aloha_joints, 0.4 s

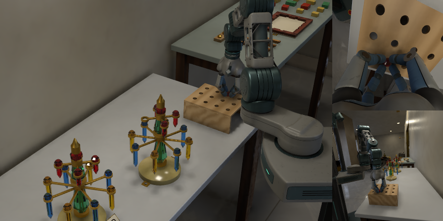R joints 42 42 22 118 0 40 -23, 222 -453 104, 0 0 -100, 49 -87 0, 18, tips 0 -19 157, 18 0 157, 0 18 157, -19 0 157. Torso joints 579. Base. Camera 561 1347 1142, -4 -85 -53, -100 4 2
[0.730, 0.734, 0.383, 2.056, -0.004, 0.701, -0.407, 0.11, 0.000, -0.019, 0.157, 0.018, 0.000, 0.157, 0.000, 0.018, 0.157, -0.019, 0.000, 0.157, 0.579, 0.000, 0.000, 0.000]

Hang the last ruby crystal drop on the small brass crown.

[0.726, 0.726, 0.220, 2.003, -0.004, 0.915, -0.395, 0.02, 0.000, -0.014, 0.155, 0.010, 0.000, 0.153, 0.000, 0.010, 0.153, -0.011, 0.000, 0.153, 0.579, 0.000, 0.000, 0.000]
